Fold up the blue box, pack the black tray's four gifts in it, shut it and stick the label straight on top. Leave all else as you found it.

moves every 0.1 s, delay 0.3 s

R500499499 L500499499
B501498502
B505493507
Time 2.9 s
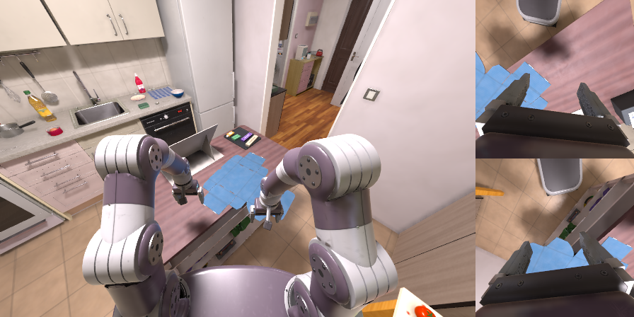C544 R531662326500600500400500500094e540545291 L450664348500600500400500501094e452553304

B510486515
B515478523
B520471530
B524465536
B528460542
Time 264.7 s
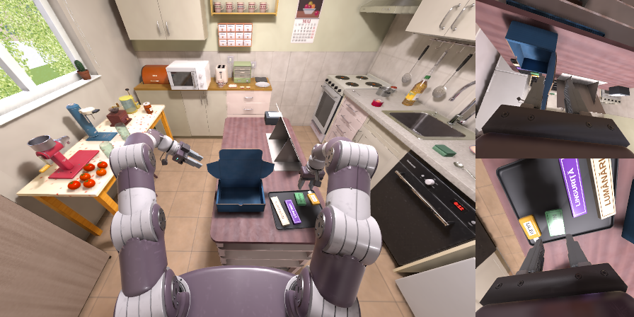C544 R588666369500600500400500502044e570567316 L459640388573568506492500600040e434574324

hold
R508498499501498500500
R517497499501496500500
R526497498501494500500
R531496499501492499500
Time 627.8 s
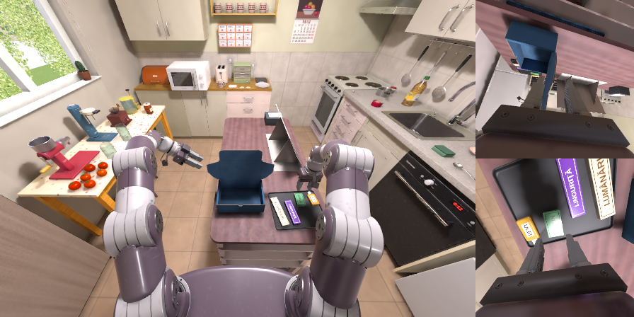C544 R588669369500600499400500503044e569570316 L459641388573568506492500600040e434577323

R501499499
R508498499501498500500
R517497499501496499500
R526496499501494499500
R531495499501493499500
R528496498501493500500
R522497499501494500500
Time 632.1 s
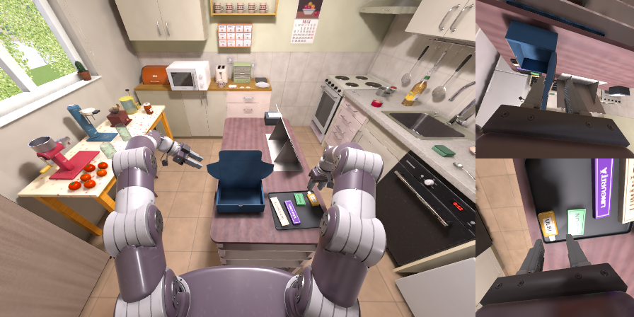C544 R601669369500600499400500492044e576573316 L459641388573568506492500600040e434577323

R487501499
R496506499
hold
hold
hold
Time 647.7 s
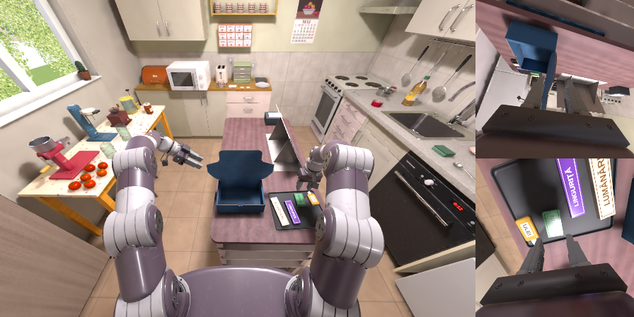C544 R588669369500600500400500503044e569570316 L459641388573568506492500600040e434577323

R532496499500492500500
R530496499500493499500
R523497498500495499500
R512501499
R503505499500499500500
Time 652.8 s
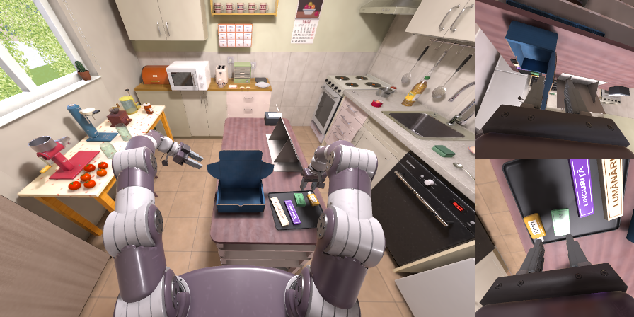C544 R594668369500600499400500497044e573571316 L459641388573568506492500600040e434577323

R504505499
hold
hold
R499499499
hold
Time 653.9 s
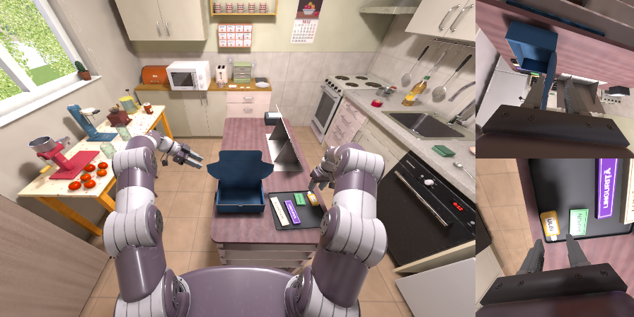C544 R603669369500600500400500490044e577573316 L459641388573568506492500600040e434577323

R477497500500505500500
R488501500500503501500
R497506499
hold
R500501499
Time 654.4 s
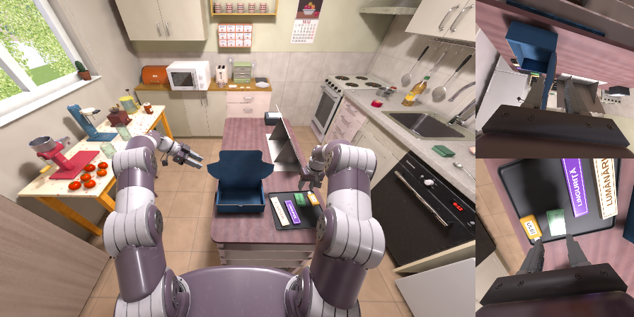C544 R589667369501600500400501502044e569569315 L459641388573568506492500600040e435577323

hold
hold
R508498498500498500500
R518497498500496500500
R527496499500494500500
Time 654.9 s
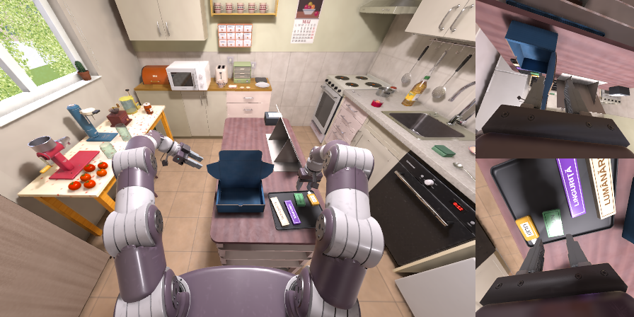C544 R588669369500600500400500503044e569570316 L459641388573568506492500600040e434577323

R531496499500492500500
R529496498500493499500
R523497498500494499500
R512501499
R503505499
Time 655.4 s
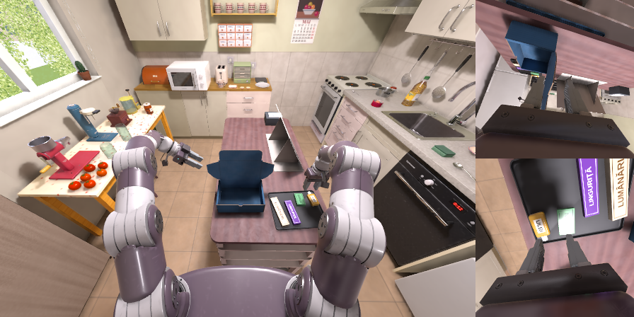C544 R598668369499600500400499494044e575572316 L459641388573568506492500600040e434577323

hold
R500501499
hold
hold
R491498499500502500500
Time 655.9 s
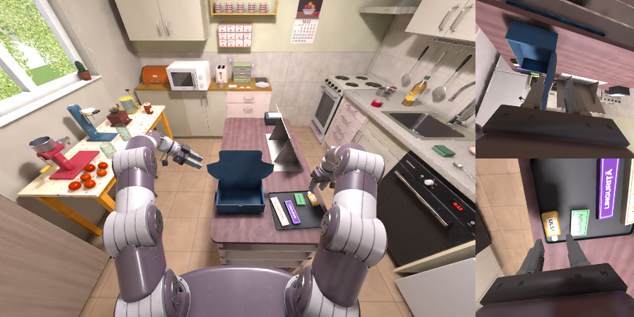C544 R604669368500600500401500489044e578574316 L459641388573568506492500600040e434577323

R482497499500504500500
R473495500500506500500
R469494499500508500500
R471495499500507500500
R477497499500506501500
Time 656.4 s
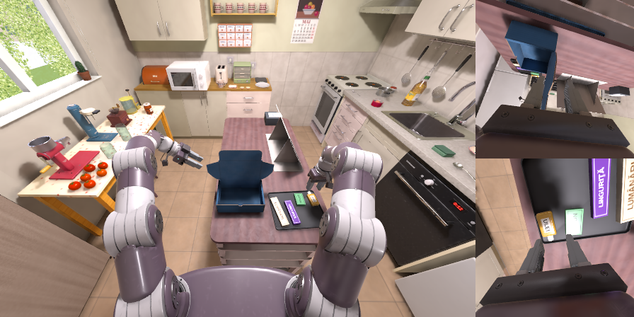C544 R599668369500600500400500493044e576573316 L459641388573568506492500600040e434577323

R487502499
R496506499
R500505499500500500500
R501501499
hold
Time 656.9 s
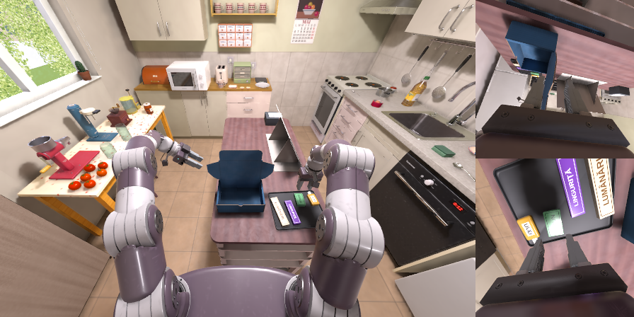C544 R588668369500600500400500503044e569569316 L459641388573568506492500600040e435577323

hold
R508498499501498500500
R517497499501496500500
R527496499501494500500
R532495499501492499500
R529495498501493499500
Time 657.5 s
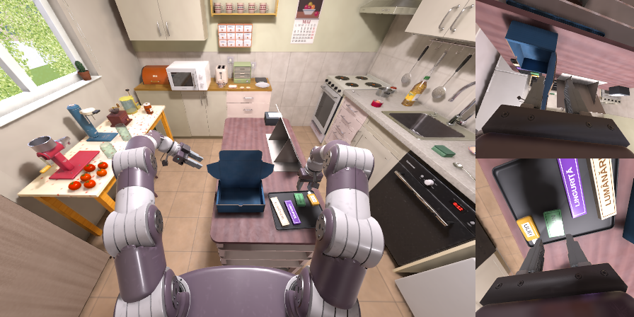C544 R589669369500600500400500502044e570570316 L459641388573568506492500600040e435577323

R522497498500494499500
R512501499
R504505499
R500504499
hold
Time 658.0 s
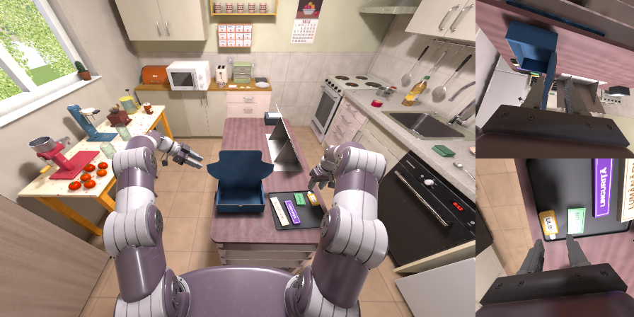C544 R603667369500600501401501490044e577572315 L459641388573568506492500600040e434577323

R499499499501500500500
hold
hold
R492498499500502500500
R483497499499504500500
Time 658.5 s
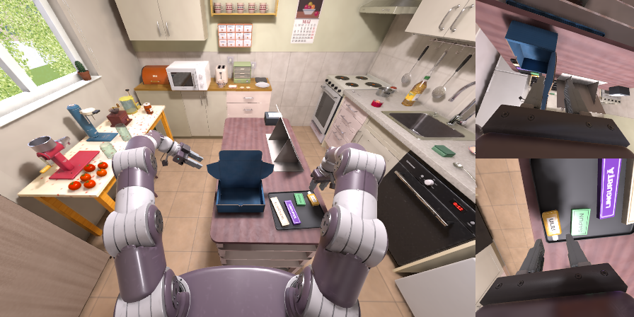C544 R604669369501600501401501489044e578573315 L459641388573568506492500600040e434577323

R473496499499506500500
R467496499499507501500
R470495499499507501500
R477497500499506501500
R487501499
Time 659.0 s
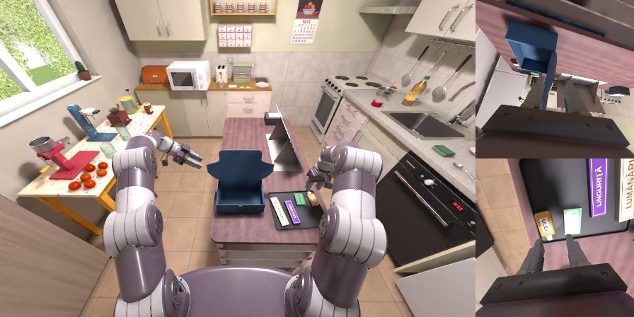C544 R598668369501600501400501494044e574571315 L459641388573568506492500600040e434577323

R496506499
hold
hold
R500499499
hold
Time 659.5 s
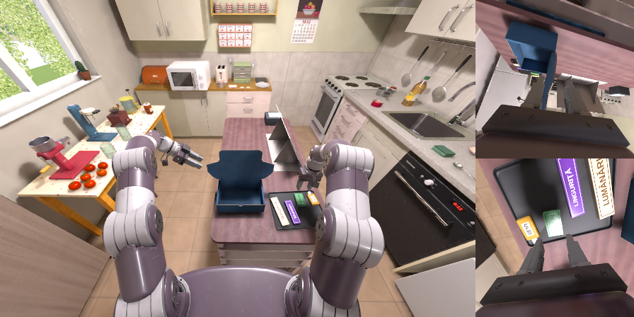C544 R588668369500600499400500502044e569570316 L459641388573568506492500600040e434577323

R501499499
R508498499501498500500
R517497499501496500500
R526496498501494499500
R531496498501493499500
R529496499501493499500
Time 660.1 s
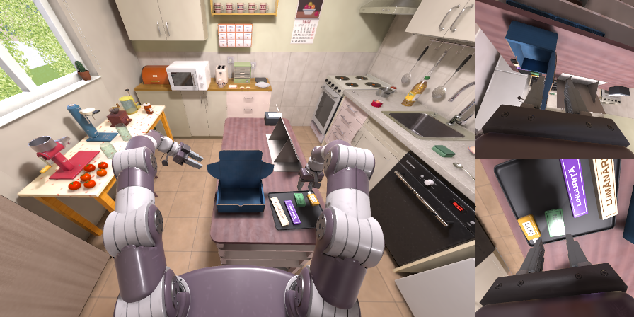C544 R590669369500600500400500500044e570570316 L459641388573568506492500600040e434577323

R523497499501495499500
R513501499500497500500
R504505498500499500500
R500504499
hold
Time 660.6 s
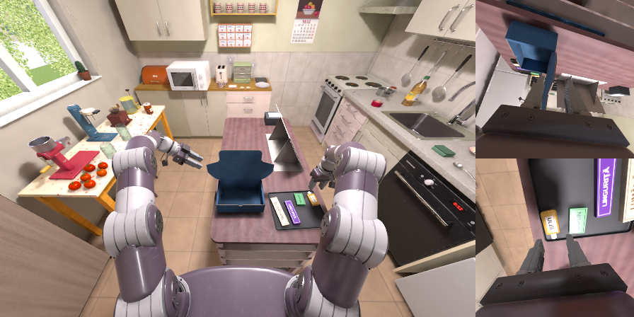C544 R604667369501600501401501490044e577572315 L459641388573568506492500600040e434577323

hold
hold
R491498499500502500500
R482497499500504500500
R473495499499506500500
R468495499499507501500
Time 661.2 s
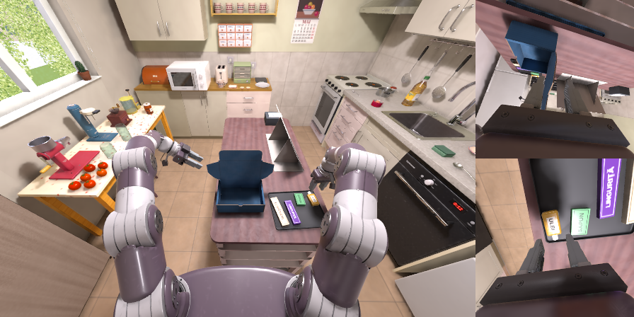C544 R604669369501600501401501489044e578573315 L459641388573568506492500600040e434577323

R470495499499507501500
R477497499499506501500
R488502499
R496506499
hold
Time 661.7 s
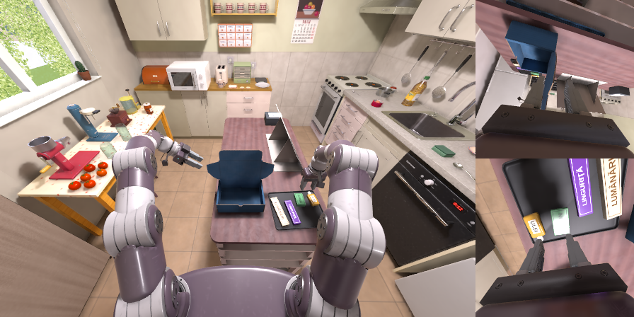C544 R591667369500600500400500500044e571570315 L459641388573568506492500600040e434577323

R500501499
hold
hold
R509498499501498500500
R518497499501496499500
R527496498501494499500
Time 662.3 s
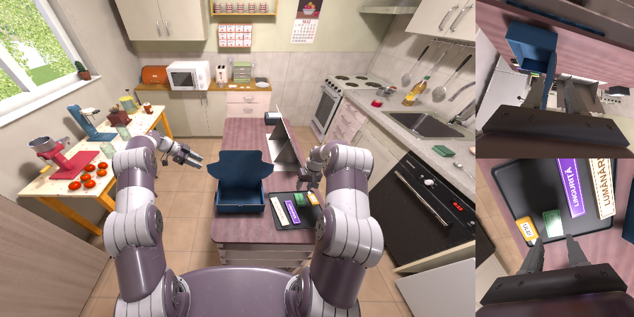C544 R588669369500600500400500503044e569570316 L459641388573568506492500600040e434577323

R531495498501493500500
R529495498501493500500
R523497499500494499500
R513501499
R504505499
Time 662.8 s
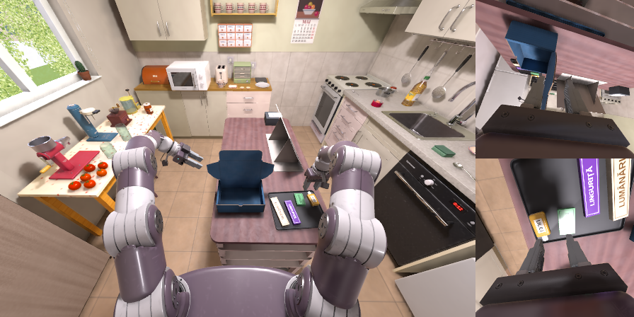C544 R598668369500600501400500494044e574571315 L459641388573568506492500600040e434577323

R500504499
hold
hold
hold
R491498499500502500500
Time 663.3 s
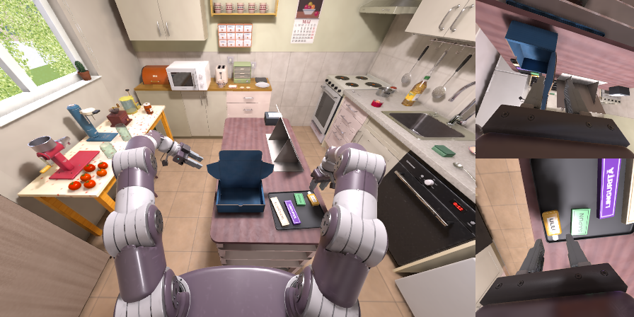C544 R604669369501600501401501489044e578573315 L459641388573568506492500600040e434577323

R482497499500504500500
R473496499500506500500
R468495499499508501500
R470495499499507501500
R477497499499505501500
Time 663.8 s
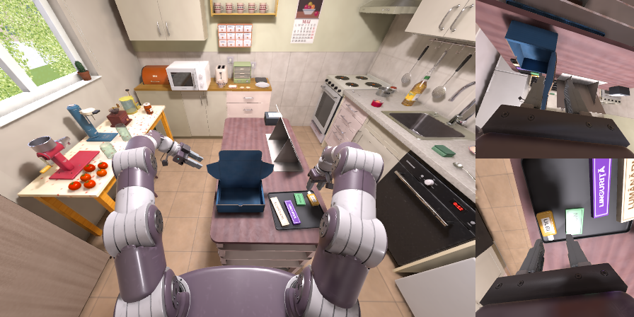C544 R599668369501600501400501493044e575572315 L459641388573568506492500600040e434577323

R487502498500503501500
R496506498
R500504499
hold
hold
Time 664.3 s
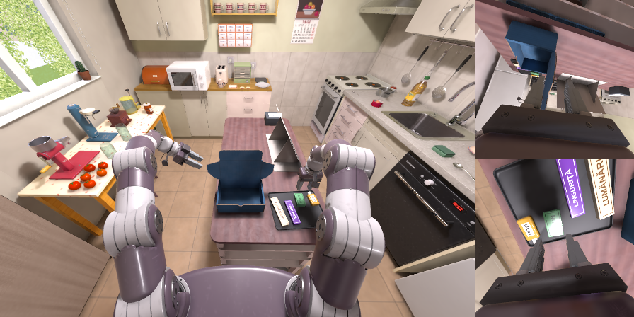C544 R588668369500600500400500503044e569569315 L459641388573568506492500600040e435577323

hold
R508499499500498500500
R517498499500496499500
R527496500501494499500
R532495500501492500500
R529496499501493500500
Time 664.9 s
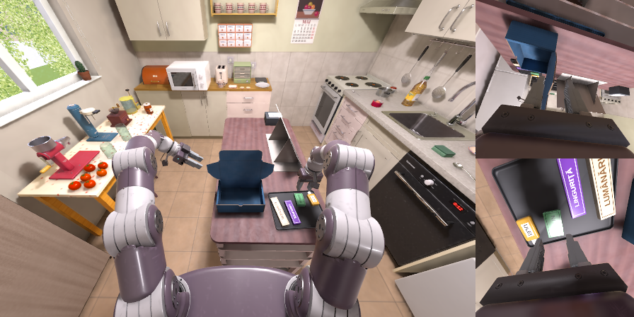C544 R589669369500600500400500502044e570570316 L459641388573568506492500600040e435577323

R523497499501495499500
R512501499501497499500
R503505499
R500504499
hold
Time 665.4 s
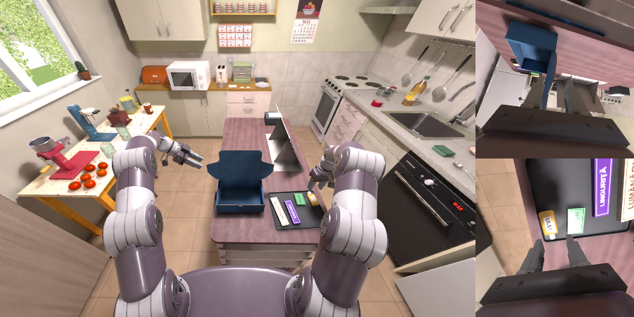C544 R603667369500600501400500490044e577572315 L459641388573568506492500600040e434577323

hold
R492498499500502500500
R482497499499504500500
R473495498499506500500
R469495498499507501500
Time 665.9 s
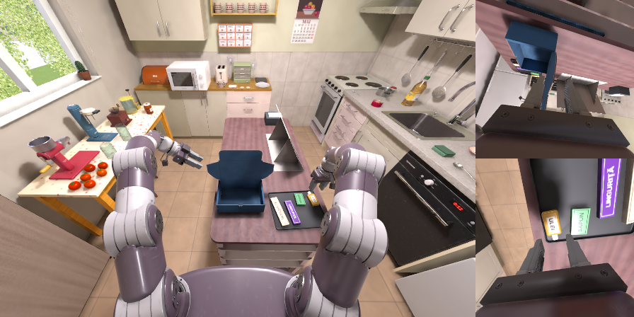C544 R604669369501600501401501489044e578573315 L459641388573568506492500600040e434577323

R471495498499507501500
R477497498499506501500
R487501499
R496506499
hold
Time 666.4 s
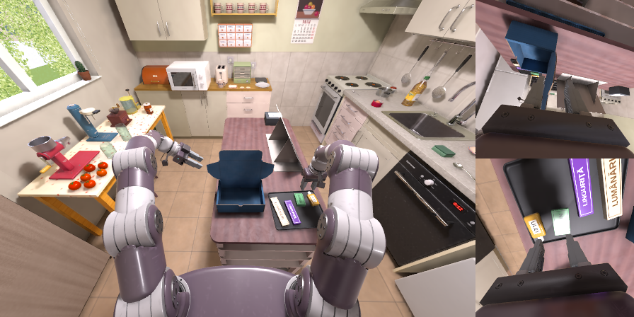C544 R591667369500600500400500500044e571570315 L459641388573568506492500600040e434577323

hold
R500499499
hold
R501499499
R508498499501498500500
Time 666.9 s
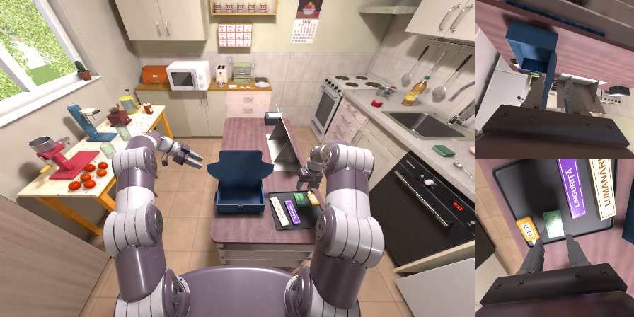C544 R588669369500600499400500502044e569570316 L459641388573568506492500600040e434577323

R517497499501496499500
R526496499501494499500
R531496499501493499500
R529496499501494500500
R522497499501495500500
R512501500500497499500
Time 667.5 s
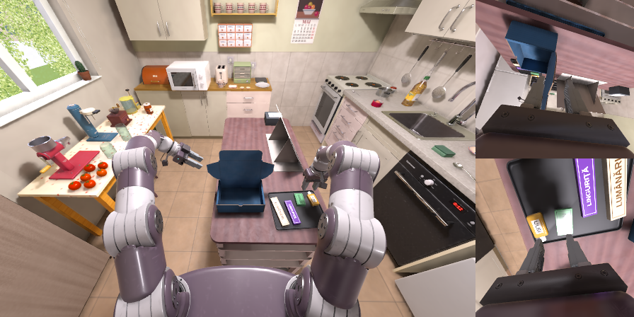C544 R596668369500600501400500496044e573571315 L459641388573568506492500600040e434577323

R503505499
R500504499
hold
hold
hold
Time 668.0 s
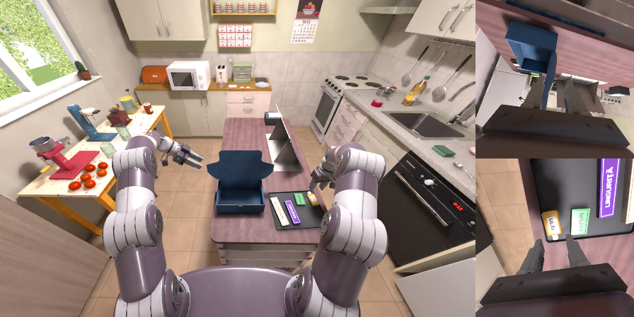C544 R604669369501600501401501490044e577573315 L459641388573568506492500600040e434577323

R492498499500502500500
R482497499500504500500
R473495499500506501500
R468495498499507501500
R471495498499507501500
R477497499499506501500
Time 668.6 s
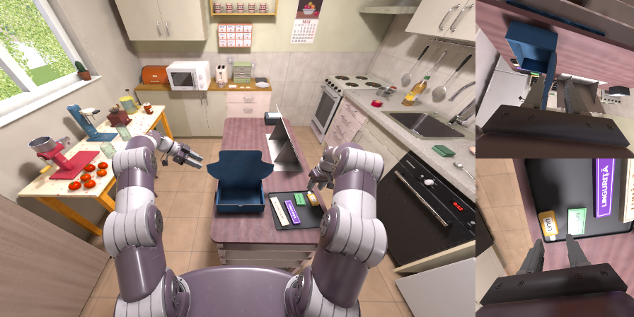C544 R601669369501600501400501492044e575572315 L459641388573568506492500600040e434577323

R487501499
R496506499
hold
R501501499
hold
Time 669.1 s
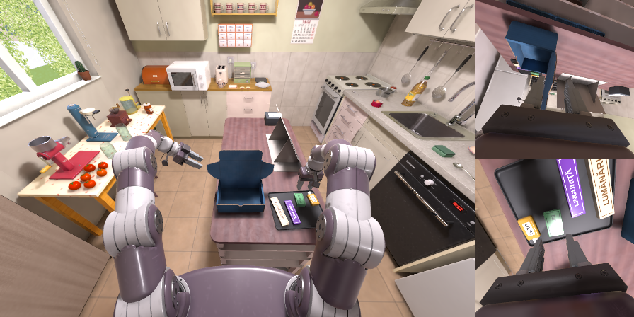C544 R588667369500600500400500503044e569569315 L459641388573568506492500600040e435577323

hold
R508498499501498500500
R517497499501496500500
R526496499500494500500
R531496499500492499500
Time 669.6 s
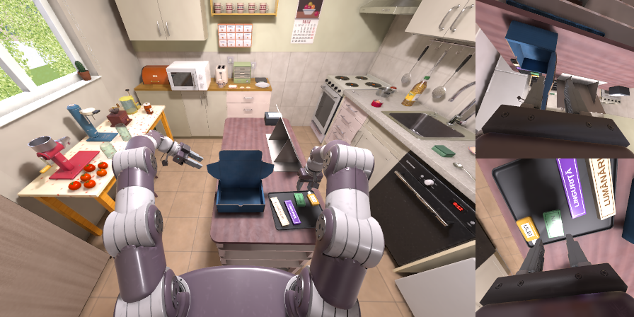C544 R588669369499600500400499503044e569570316 L459641388573568506492500600040e434577323

R529496499500493499500
R523497499500495500500
R512501499500497500500
R504505499
hold
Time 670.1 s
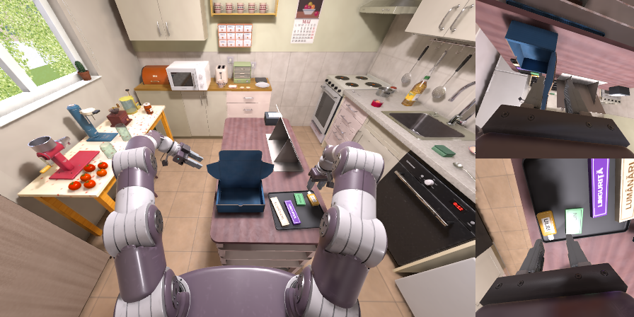C544 R602667369500600500400500491044e576572315 L459641388573568506492500600040e434577323

hold
hold
R492498499500502500500
R483497499500504500500
R473496498500506500500
